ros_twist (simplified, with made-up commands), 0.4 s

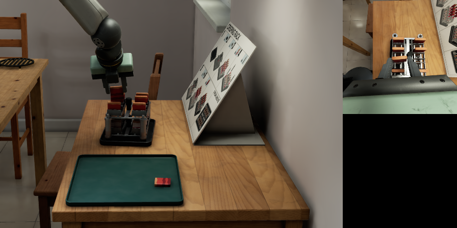R 531 140 149, 8 59 -80, 100 -1 9, 37. Base. Camera 600 -1338 564, 6 95 -31, 100 -5 2

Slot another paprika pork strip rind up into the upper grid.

twist: {linear: {x: -0.006, y: 0.007, z: -0.033}, angular: {x: 0.16, y: 0.19, z: -0.18}}
gripper: {position: 0.036}
cmd_vel: {linear: {x: 0.000, y: 0.000}, angular: {z: 0.000}}
